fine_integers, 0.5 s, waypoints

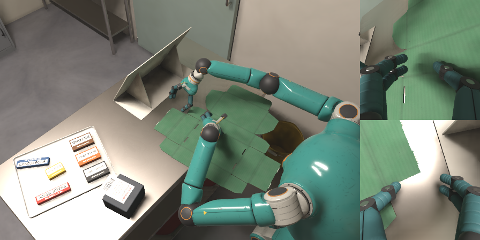R 731 37 25, 26 42 -87, 96 -20 19, 69, tips 0 -44 145, 12 43 146, -12 43 146. L 531 19 34, 40 -66 -63, -86 -4 -50, 45, tips 0 32 145, 12 -30 147, -12 -30 147. Base. Camera 63 755 1158, 41 -45 -79, -74 -67 0
73098,3673,2536,-22019,-18761,-7268,6945,0,-4375,14539,1152,4280,14625,-1152,4281,14626,53121,1859,3408,17555,-20790,12703,4500,0,3207,14522,1152,-3002,14652,-1151,-3003,14652,0,0,0

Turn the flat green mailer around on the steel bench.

70342,11483,2021,-21201,-19854,-6811,7048,0,-4389,14620,1152,4309,14625,-1152,4311,14626,53096,1737,3026,17562,-20807,12643,5401,0,4049,14720,1151,-3038,14658,-1151,-3038,14659,3,5,1
